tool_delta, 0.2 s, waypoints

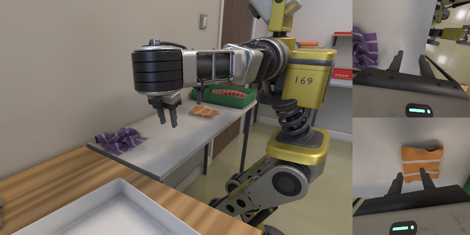R 135 332 1133, -1 100 -1, 42 1 91, 45. L -25 289 718, 15 97 19, 79 -1 -61, 42. Base. Camera 413, 0 35 94, 100 -1 0

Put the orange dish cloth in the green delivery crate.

R496490506499500517500
